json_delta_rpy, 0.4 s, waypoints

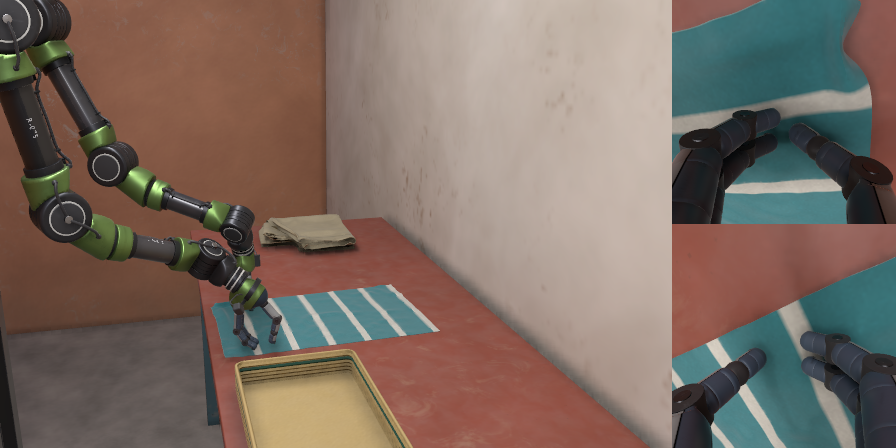R 548 -123 822, 25 -8 -97, -91 32 -26, 27, tips 0 -23 146, 12 21 146, -12 21 147. L 540 108 819, 0 -18 -98, 25 95 -17, 7, tips 0 13 145, 12 -11 147, -12 -12 147. Base. Camera 356 -1619 1539, 23 93 -28, 97 -24 0

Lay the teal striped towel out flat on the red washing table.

{"right": {"position": {"x": -22.0, "y": 0.1, "z": -0.2}, "thumb": {"thumb_x": 0.0, "thumb_y": -0.4, "thumb_z": 0.1}, "index": {"index_x": 0.0, "index_y": 0.9, "index_z": 0.5}, "middle": {"middle_x": 0.0, "middle_y": 0.9, "middle_z": 0.3}}, "left": {"position": {"x": -24.1, "y": 0.0, "z": -1.6}, "rotation": {"roll": -0.1, "pitch": 0.2, "yaw": 0.0}, "grip": 0.07, "thumb": {"thumb_x": 0.0, "thumb_y": 1.5, "thumb_z": 0.7}, "index": {"index_x": 0.0, "index_y": -0.4, "index_z": 0.1}, "middle": {"middle_x": 0.0, "middle_y": -0.4, "middle_z": 0.1}}, "base": {"forward": -0.3, "left": 0.1, "turn_left": 0.0}}
